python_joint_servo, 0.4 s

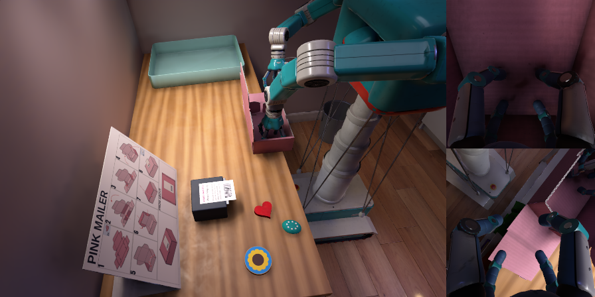R joints 14 55 -35 127 64 -73 55, 311 -213 87, 6 44 -90, 100 -5 4, 70, tips 0 -41 123, 42 0 123, 0 42 123, -42 0 123. L joints 94 9 -124 83 -81 40 -47, 383 25 15, 0 1 -100, -71 -71 -1, 60, tips 0 36 123, 35 0 123, 0 -37 123, -37 0 123. Torso joints 492. Base. Camera 605 751 795, -2 -66 -75, -99 9 -6
right.servo_j([0.237, 0.955, -0.616, 2.211, 1.120, -1.275, 0.954])
right.gripper.move(0.070)
right.move_thumb(0.000, -0.041, 0.123)
right.move_index(0.042, 0.000, 0.123)
right.move_middle(0.000, 0.042, 0.123)
right.move_ring(-0.042, 0.000, 0.123)
left.servo_j([1.636, 0.149, -2.164, 1.448, -1.414, 0.690, -0.819])
left.gripper.move(0.060)
left.move_thumb(0.000, 0.036, 0.123)
left.move_index(0.035, 0.000, 0.123)
left.move_middle(0.000, -0.037, 0.123)
left.move_ring(-0.037, 0.000, 0.123)
torso.move(0.492)
base.move(0.000, 0.000, 0.000)

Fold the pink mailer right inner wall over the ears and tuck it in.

right.servo_j([-0.066, 0.959, -0.464, 1.943, 1.530, -0.883, 0.431])
right.move_ring(-0.041, 0.000, 0.123)
left.servo_j([1.609, 0.135, -2.177, 1.422, -1.418, 0.685, -0.829])
left.gripper.move(0.062)
left.move_thumb(0.000, 0.038, 0.123)
left.move_index(0.044, 0.000, 0.125)
left.move_middle(0.000, -0.037, 0.124)
left.move_ring(-0.035, 0.000, 0.123)
